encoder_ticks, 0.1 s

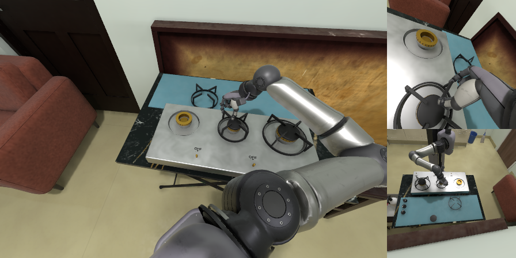R joints 102 119 87 121 -86 -71 10, 319 -400 840, -16 19 -97, 98 -8 -18, 27, tips 12 11 105, 12 63 105, 5 38 53, -9 36 47. Torso joints 633. Base. Head -40 55. Camera 105 -49 1295, 44 -37 -82, -64 -77 0
3205,3402,3034,3421,1070,1237,2167,27,12,11,105,12,63,105,5,38,53,-9,36,47,633,0,0,2048,1593,2674

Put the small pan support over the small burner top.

3204,3402,3032,3423,1069,1238,2167,12,14,36,99,15,40,99,5,37,53,-9,36,47,634,0,0,2048,1594,2674
